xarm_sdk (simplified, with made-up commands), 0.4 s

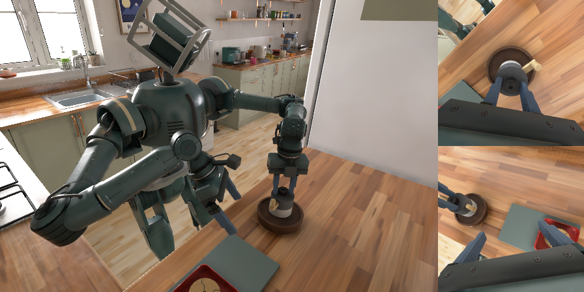R 458 -158 170, 45 30 -84, 55 -84 0, 110. L 480 66 118, 0 0 -100, 77 64 0, 38. Base. Camera 738 -527 596, -59 66 -47, 74 67 0
right.set_servo_cartesian([458.3, -158.3, 170.2, -179.7, -32.4, 32.9])
right.set_gripper_position(850)
left.set_servo_cartesian([479.9, 65.7, 118.4, 179.9, 0.0, 129.6])
left.set_gripper_position(291)
base.move(0.0, 0.0, 0.0)

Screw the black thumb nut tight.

right.set_servo_cartesian([458.2, -158.2, 170.4, -179.7, -32.4, 32.9])
left.set_servo_cartesian([480.5, 65.0, 118.4, 179.9, 0.0, 162.4])
base.move(0.1, 0.1, 0.0)
